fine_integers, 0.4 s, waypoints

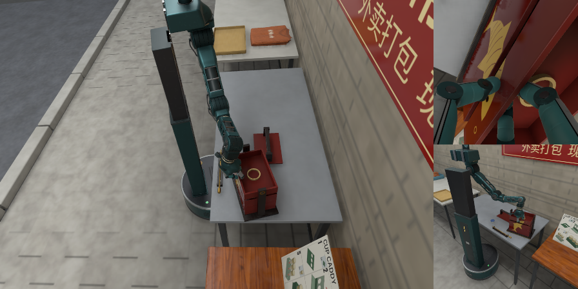R 121 -519 1002, 35 1 -93, 94 0 35, 2, tips 0 -16 151, 5 3 152, -5 3 152. Base. Camera -25 -1266 2121, 5 66 -75, 98 -19 -10
12125,-51901,100180,20290,20291,3852,178,0,-1598,15095,476,275,15217,-529,305,15159,0,0,0

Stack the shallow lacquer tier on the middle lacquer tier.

12057,-51911,99502,20247,20245,3915,4244,0,1504,13016,-3322,-1924,11216,3066,-1791,11370,-4,0,2
